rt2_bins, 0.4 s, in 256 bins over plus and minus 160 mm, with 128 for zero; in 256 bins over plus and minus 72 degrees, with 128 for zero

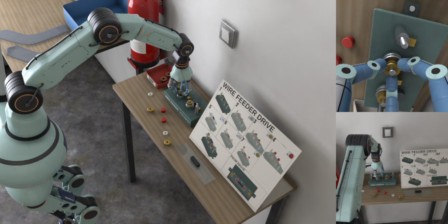R 598 -49 82, 0 -1 -100, 97 -24 0, 18, tips 0 -17 146, 15 9 146, -15 8 146. Base. Camera -75 -1178 1361, 32 60 -73, 88 -47 1

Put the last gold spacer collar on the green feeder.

0 128 128 124 128 128 128 247 128 123 131 135 132 131 121 132 132 128 128 128
